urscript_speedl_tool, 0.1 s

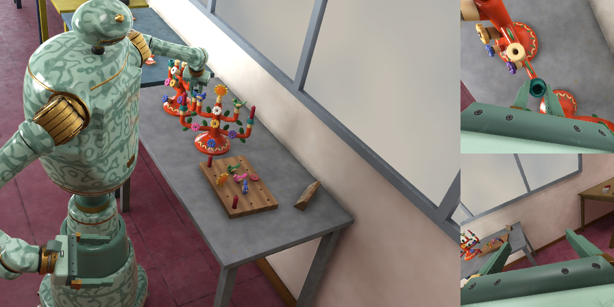R -161 969 777, 94 21 27, 25 12 -96, 110. L 13 1129 1889, 6 96 28, 97 1 -23, 28. Base. Camera 2112, 9 61 79, 99 -15 0

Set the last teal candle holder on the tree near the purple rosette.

speedl(in_tool([0.000, 0.000, 0.000, 0.00, 0.00, 0.00]), a=5) # right
rq_move(0) # right
speedl(in_tool([-0.018, -0.001, 0.042, 0.00, 0.00, 0.00]), a=5) # left
rq_move(201) # left
set_base([0.000, 0.000, 0.00])
